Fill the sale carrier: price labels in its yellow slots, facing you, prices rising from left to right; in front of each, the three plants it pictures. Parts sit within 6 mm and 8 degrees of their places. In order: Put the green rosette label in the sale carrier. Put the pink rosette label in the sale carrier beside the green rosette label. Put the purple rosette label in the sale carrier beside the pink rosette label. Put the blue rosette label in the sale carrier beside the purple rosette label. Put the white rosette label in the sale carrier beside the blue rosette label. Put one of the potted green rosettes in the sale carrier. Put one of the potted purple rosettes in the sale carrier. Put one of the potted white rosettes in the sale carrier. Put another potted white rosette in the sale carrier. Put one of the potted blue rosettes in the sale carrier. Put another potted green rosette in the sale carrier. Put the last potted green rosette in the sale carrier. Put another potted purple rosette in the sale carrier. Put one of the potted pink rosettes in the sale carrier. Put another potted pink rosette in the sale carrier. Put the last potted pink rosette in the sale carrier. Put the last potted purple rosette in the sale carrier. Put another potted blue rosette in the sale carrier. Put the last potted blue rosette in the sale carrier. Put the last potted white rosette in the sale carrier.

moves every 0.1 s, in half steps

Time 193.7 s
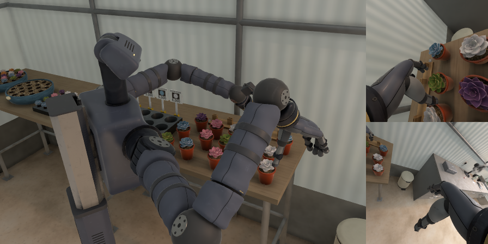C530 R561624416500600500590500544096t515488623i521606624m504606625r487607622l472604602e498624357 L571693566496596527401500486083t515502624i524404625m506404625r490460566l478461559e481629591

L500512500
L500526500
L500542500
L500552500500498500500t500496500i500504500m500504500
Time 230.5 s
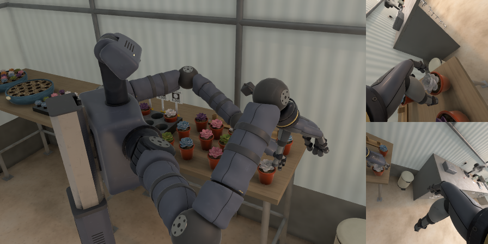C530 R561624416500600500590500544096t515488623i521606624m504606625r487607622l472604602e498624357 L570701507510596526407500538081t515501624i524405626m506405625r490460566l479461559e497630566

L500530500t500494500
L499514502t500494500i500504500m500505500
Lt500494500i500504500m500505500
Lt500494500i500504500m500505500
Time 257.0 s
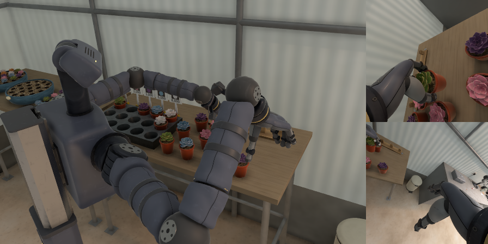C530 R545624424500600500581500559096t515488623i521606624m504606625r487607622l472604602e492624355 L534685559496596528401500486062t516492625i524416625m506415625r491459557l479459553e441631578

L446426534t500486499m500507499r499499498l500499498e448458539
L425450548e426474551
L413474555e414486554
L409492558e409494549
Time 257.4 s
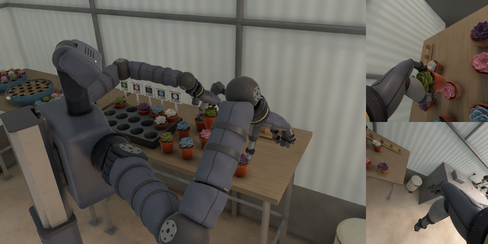C530 R544624424500600500581500559096t515488623i521606624m504606625r487607622l472604602e492624355 L518676570497596528401501486062t516492624i524416625m506415625r490458556l478459551e426624589

L409500558e406498543
L410500556499500502500
L408500555
L408498557
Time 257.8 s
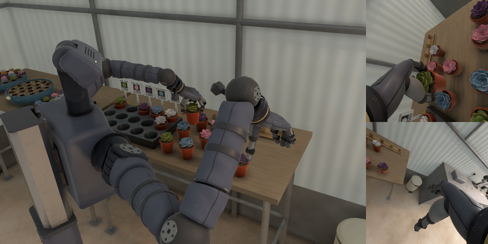C530 R545624424500600500581500559096t515488623i521606624m504606625r487607622l472604602e493624355 L497676583496596527401500486062t516492624i524416625m506415625r490458556l478459551e403625597

L409500558
L410500556e396504507
L410500556e395504500
L410498556e399510493
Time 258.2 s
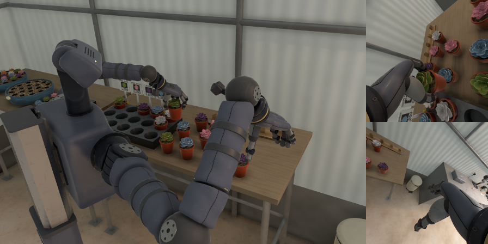C530 R545624424500600500581500559096t515488623i521606624m504606625r487607622l472604602e492624355 L477676596496596527401500486062t516492624i524416625m506415625r490458556l478459551e380627599

L410498556e400516487
L409498558e401512479
L409500558
L410498556t499486499r500499500
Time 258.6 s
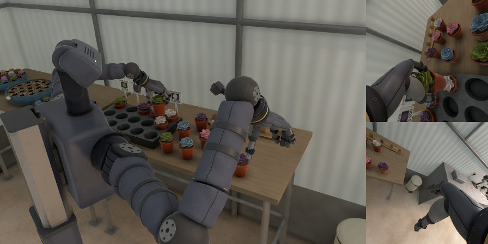C530 R544624424500600500581500559096t515488623i521606624m504606625r487607622l472604602e492624355 L457676609496596527401500486062t516492624i524416625m506415625r490458556l478459551e357630595

L408498555
L408500555
L410500556
L409500558
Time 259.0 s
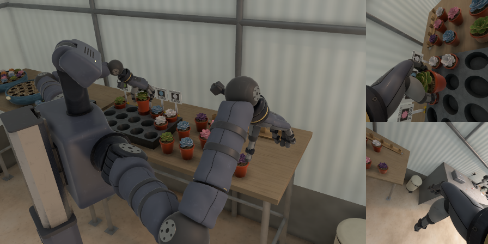C530 R544624424500600500581500559096t515488623i521606624m504606625r487607622l472604602e492624355 L437676621496596527401500486062t515492624i524416625m506415625r490457556l478459551e340634586

L409498558
L410498556
L410498556
L410498556e470514470
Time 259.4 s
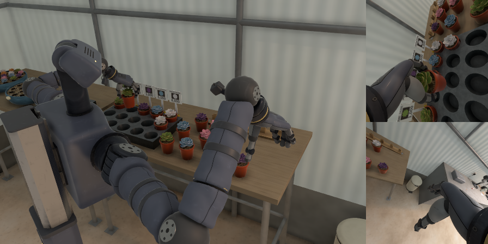C530 R544624424500600500581500559096t515488623i521606624m504606625r487607622l472604602e492624355 L416676634496596527401500486062t515492624i524416625m506415625r490457556l478459551e329636578

L410500556e475516474
L409500558e481512480
L409502558
L414508554499500502500
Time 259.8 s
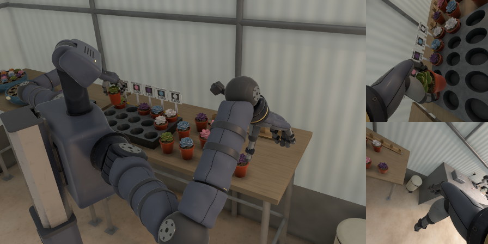C530 R544624424500600500581500559096t515488623i521606624m504606625r487607622l472604602e492623355 L396676647496596527401500486062t515492624i524416626m506415625r490457556l478459551e325639573

L424528545
L440546537
L465546521
L489534508
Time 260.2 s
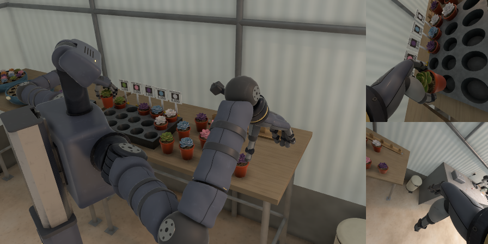C530 R544624425500600500581500559096t515488623i521606624m504606625r487607622l472604602e492623355 L385685654496596527401500486062t515492624i524416626m506415625r490457556l478459551e324639572

L499518502
hold
hold
hold
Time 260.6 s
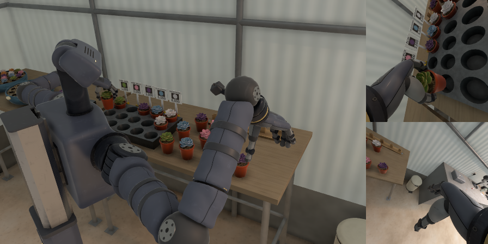C530 R544624424500600500581500559096t515488623i521606624m504606625r487607622l472604602e492623355 L385687654496596527401500486062t515492624i524416626m506415625r490457556l478459551e324639572

L499508497
L500522496
L502542496
L501556498e502508501
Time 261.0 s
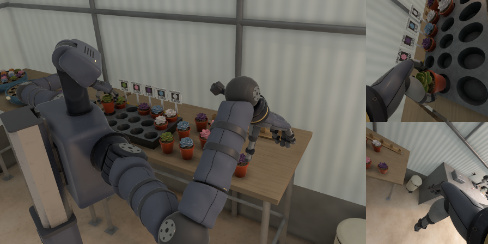C530 R544624424500600500581500559096t515488623i521606624m504606625r487607622l472604602e492623355 L385694653496596527401499486062t515492624i524416626m506415625r490457556l478459551e324639572

L501558498
L500552500
L500538500
L500522500t500490500i499505500m500505500
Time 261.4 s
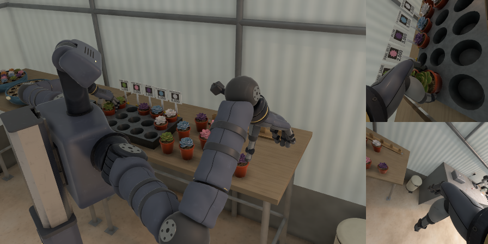C530 R544624424500600500581500559096t515488623i521606624m504606625r487607622l472604602e492624355 L385704653496596527401500486062t515492624i524416626m506415625r490457556l478459551e325640573

L501508498t500497500i500502500m500502500
Lt500501500i500499500m500499500
Lt500502500i500498500m500498500
L500498500t500503500i500496500m500497500
Lt500504500i500496500m500496500
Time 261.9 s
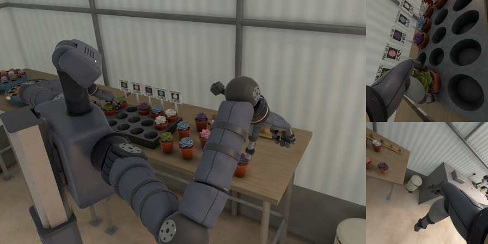C530 R544624424500600500581500559096t515488623i521606624m504606625r487607622l472604602e492624355 L385705653496596527401500486067t515494624i524413626m506412625r490457556l478459551e325640573

Lt500508500i500490500m500491500r500500503l500500503
Li500492500m500493500r500501504l500501503
Li500495500r500502507l501502506
L500498500r500501504l500501503
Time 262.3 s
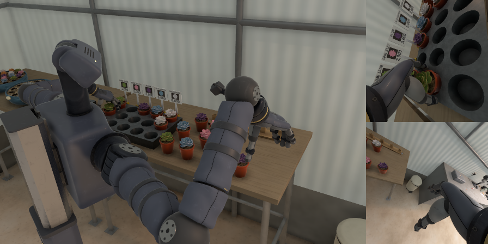C530 R544624424500600500581500559096t515488623i521606624m504606625r487607622l472604602e492624355 L385705653496596527401500486083t515502624i524404626m506404625r490459560l478460554e325640573

L500486500r500499503
L498468499r500500502l500500502
L502440496r500500502
L510420489
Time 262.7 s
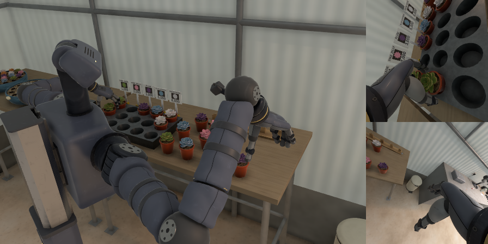C530 R544624424500600500581500559096t515488623i521606624m504606625r487607622l472604602e492624355 L386697653496596527401500486083t515503624i524404626m506404625r490459564l478460558e324640572

L532428467500504500500r500501501l501500501
L554450444500506500500r500501501l501500501e492506489
L569476431500510500500
L574494427500512500500r500500501l500500501
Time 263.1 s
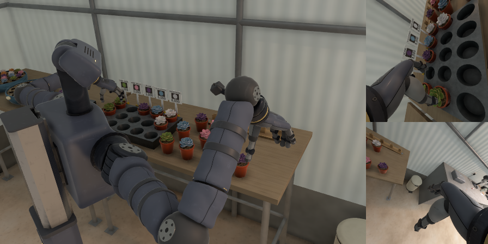C530 R544624424500600500581500559096t515488623i521606624m504606625r487607622l472604602e492623355 L396686642497596528400500491083t515503624i524404626m506404625r490460565l479460559e322640570

L574502425498514499500r500500501
L575500423499514497500
L575500423500514500500
L575500423500516500500e517496520
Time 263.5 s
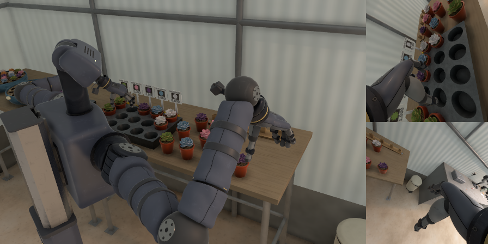C530 R544624424500600500581500559096t515488623i521606624m504606625r487607622l472604602e492623355 L413686625500596528400500501083t515503624i524404626m506404625r490460566l478460559e323638571

L574500425498518499500e522498524
L574500425498516499500e526494528
L574500425501516498500e534494530
L574500425501516498500
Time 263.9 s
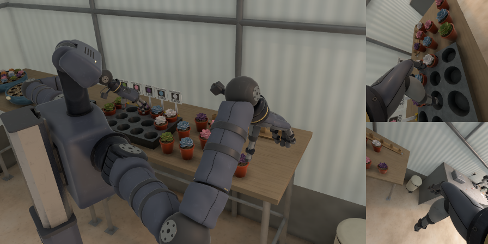C530 R544624424500600500581500559096t515488623i521606624m504606625r487607622l472604602e492624355 L430686608504596527401500514083t515503624i524404626m506404625r490460566l478460559e329637577

L575498423498516499500
L575500423498516499500
L574500425500516500500
L574500425500514500500
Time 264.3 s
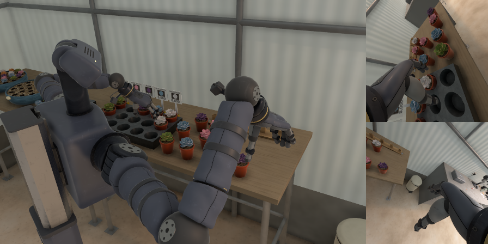C530 R544624424500600500581500559096t515488623i521606624m504606625r487607622l472604602e492624355 L447686591507596527403500526083t515503624i524404626m506404625r490460566l478460559e341634587

L574500425501514498500
L574502425501514498500
L570514430498512499500e588486534
L561526439498508499500
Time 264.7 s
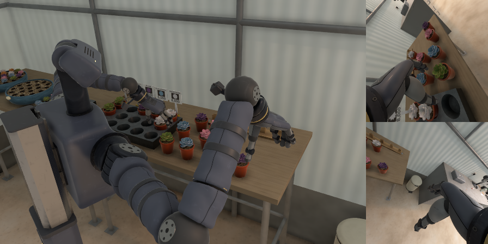C530 R544624424500600500581500559096t515488623i521606624m504606625r487607622l472604602e492624355 L463687574510596526407500536083t515503624i524404626m506404625r490460566l478460559e361631596

L539528461
L515528483
L502518496
L498506499
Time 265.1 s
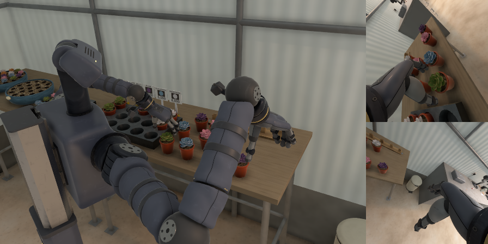C530 R544624424500600500581500559096t515488623i521606624m504606625r487607622l472604602e492624355 L468693569510596525407500537083t515503624i524404626m506404625r490460566l478460559e369632598

hold
hold
L502510496500502500500
L503526495
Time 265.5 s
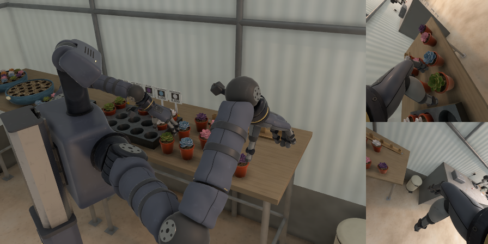C530 R544624424500600500581500559096t515488623i521606624m504606625r487607622l472604602e492624355 L469694569511596525407500537083t515503624i524404626m506404625r490460566l478460559e370633598

L502544496
L501552498t500496500i500503500m500504500
L501544498t500495500i500504500m500505500
L500530500t500495500i500504500m500505500
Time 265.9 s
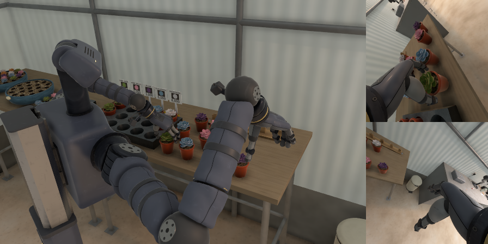C530 R544624424500600500581500559096t515488623i521606624m504606625r487607622l472604602e492624355 L469704568511596525407500538078t515499624i524407626m506407625r490460566l478460559e372637599

L498516499t500495500i500504500m500505500
Lt500495500i500504500m500505500
L500500500t500495500i500504500m500505500
Lt500495500i500504500m500505500
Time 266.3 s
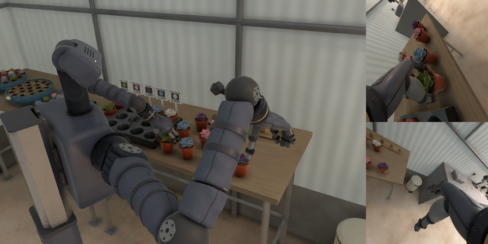C530 R544624424500600500581500559096t515488623i521606624m504606625r487607622l472604602e492624355 L469706568511596525407500538067t515494624i524412626m506413625r490460566l478460559e372637599

L500500500t500501500i500504500m499500500
L500502500t500501500i500504500m500499500
Li500504500
L500500500502500501500i500499500
Lt500494500i500501500m500503500r500500499
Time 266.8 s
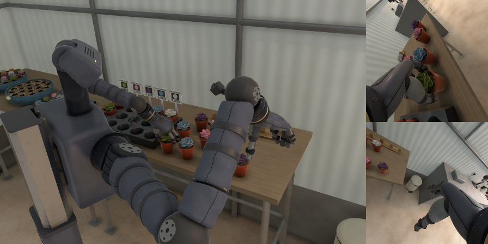C530 R544624424500600500581500559096t515488623i521606624m504606625r487607622l472604602e492624355 L469706568510596526407500538067t515496624i524416626m506412625r490460566l478460559e372638599

Lt500489500i499504500m500505499r500500497l500500498
Lt501485500i499506500m500507499l501500497
Lt501487500i499506500r500500497
L500500500498500499500t500487499i500508499m500507499r500500497l501499498
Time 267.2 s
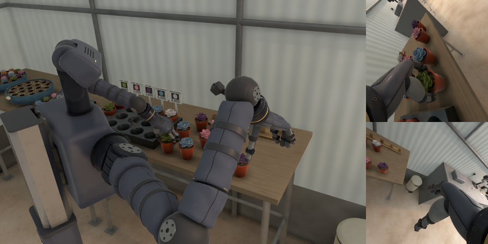C530 R544624424500600500581500559096t515488623i521606624m504606625r487607622l472604602e492624355 L469706568510596526407500538062t515492625i524415626m506414625r490460563l479460557e373638599

Lm500508499r500500497l501500498
Lr500500497l500500498
Lr500500497l500500498
hold
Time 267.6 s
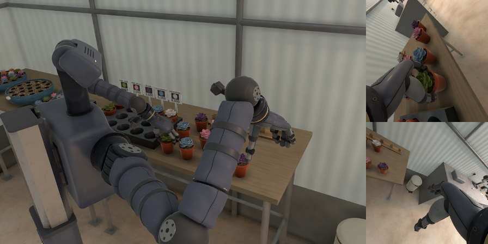C530 R544624424500600500581500559096t515488623i521606624m504606625r487607622l472604602e492624355 L469706568511596525407500538062t515492624i524417625m506415625r490460559l479460554e372638599

L500496500t501486500i499506500m500506500r500499497l500499498
L500484500
L500468500
L498440499m500507499r499499499l500499498e491474500
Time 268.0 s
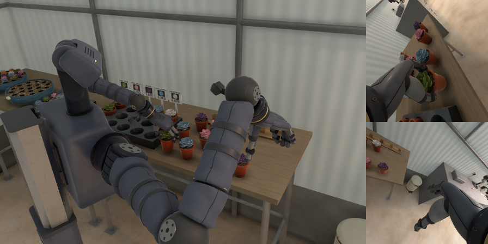C530 R544624424500600500581500559096t515488623i521606624m504606625r487607622l472604602e492624355 L469701568511596525407500538062t515492625i524416625m507414626r490459557l479459552e372636599

L497414501e487462496
L488402507
L472406517t500487499r500498499
L450426534500498500500
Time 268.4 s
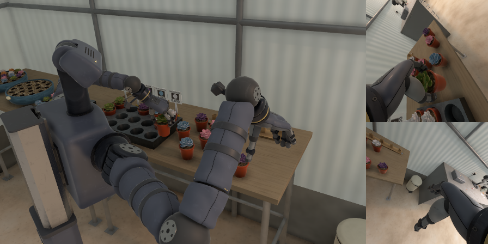C530 R545624424500600500581500559096t515488623i521606624m504606625r487607622l472604602e492624355 L465681571511596525407501538062t515492624i524416625m507414625r490457556l478458551e365629597

L431448551500494500500
L418472558499494502500
L414492558499494502500
L415498561502492501500
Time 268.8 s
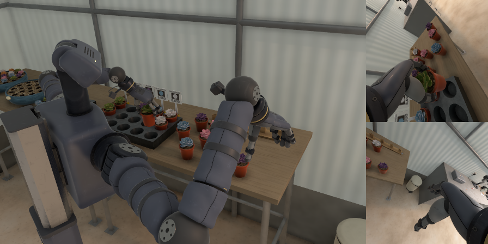C530 R544624424500600500581500559096t515488623i521606624m504606625r487607622l472604602e492624355 L446676584509596526406501533062t515492624i524416625m507414625r490457556l478458551e344633588

L415500561502492501500
L413500560499492502500t500487500i499508500m499508499
L413500560499492502500e437526442
Re500498500 L415498561500492500500e449530446
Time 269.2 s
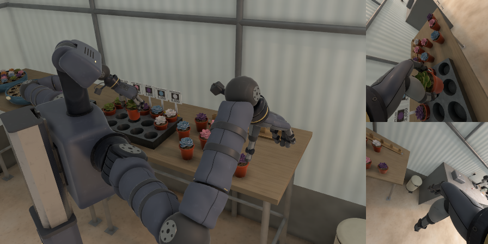C530 R544624424500600500581500559096t515488623i521606624m504606625r487607622l472604602e492624355 L427676597508596526404501527058t515490625i524419626m506416625r490457556l478458551e327638575

L415500561502492501500e457526448
L415500561501492503500e463520453
Re502504501 L413500560499492502500e471518459
L415500561500492500500
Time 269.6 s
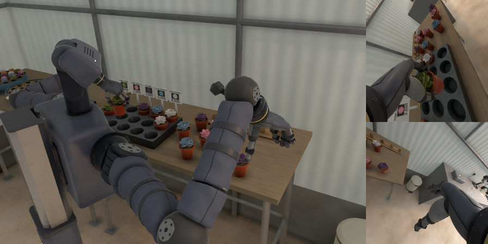C530 R544624424500600500581500559096t515488623i521606624m504606625r487607622l472604602e492623355 L408676611506596527402501521058t515490625i524419626m506417625r490457556l478458551e318643564

L415498561501492503500
L415498561501492503500
L416500559502492501500e494512486
L414502558500492500500
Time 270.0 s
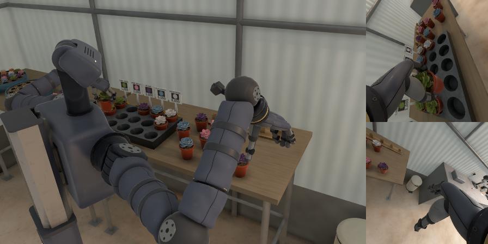C530 R544624424500600500581500559096t515488623i521606624m504606625r487607622l472604602e492624355 L388676625504596527401500515058t515490625i524419626m506417625r490457556l478458551e315646559

L416508557500494500500
L428528552501496503500t499487499m501506499
L445546540501496503500
L469546523
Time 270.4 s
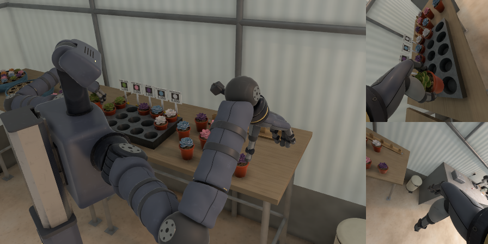C530 R544624424500600500581500559096t515488623i521606624m504606625r487607622l472604602e492624355 L374683635503596527401500512058t515490625i524419626m506417625r490456556l478458551e315646558

L490534506
L500516500
hold
hold
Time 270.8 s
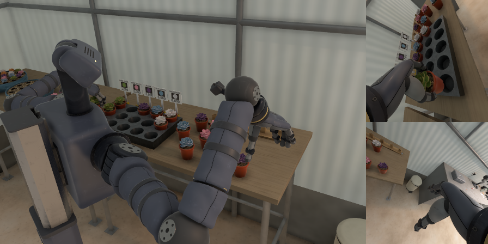C530 R544624424500600500581500559096t515488623i521606624m504606625r487607622l472604602e492624355 L373687635503596528401499512058t515490625i524419626m506417625r490456556l478458551e315646558

hold
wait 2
L501504498496500498500
L499512497491500496500
L499532497485500495500e508508511
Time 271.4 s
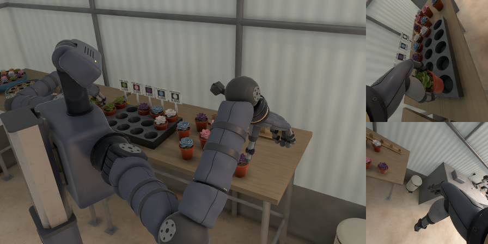C530 R544624424500600500581500559096t515488623i521606624m504606625r487607622l472604602e492624355 L374688635504597524401501512058t515490625i524419626m506417625r490456556l478458551e315647559

L502554496482500496500e511510514
L502568496488500497500
L501568498
L498550499t498487498
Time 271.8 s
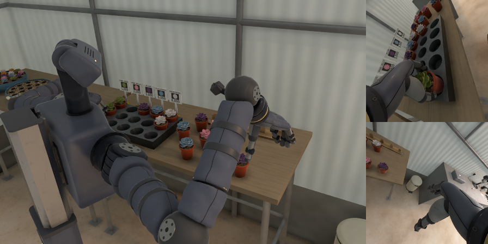C530 R544624425500600500581500559096t515488623i521606624m504606625r487607622l472604602e492623355 L374702634507599516401505512058t515490625i524419626m506417625r490456556l478458551e317649561

L500530500t498490499i500504499m500505499
Lt500497500i500501500m500502500
Lt500501500i500499500m500499500
Lt500502500i499497500m500497500
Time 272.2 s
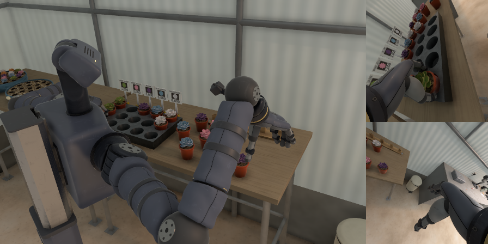C530 R544624424500600500581500559096t515488623i521606624m504606625r487607622l472604602e492623355 L374706634507598516401505511060t515492624i524418626m506416626r490456556l478458551e317649561

Lt500503500i500496500m500496500
Lt500504500i500495500m500495500
Lt500511500i500488500m500490500r500502504l500501504
Lt500508500r500503507l500501503
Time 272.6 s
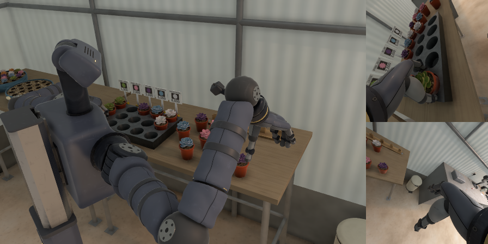C530 R544624424500600500581500559096t515488623i521606624m504606625r487607622l472604602e492623355 L374706634507598516401505511072t515497625i524411626m507410626r490457556l478459551e317649561

Lr500502504l501502506
Lr500503505l500500503
Lr500502505l500500503
Lr500501506l500500502
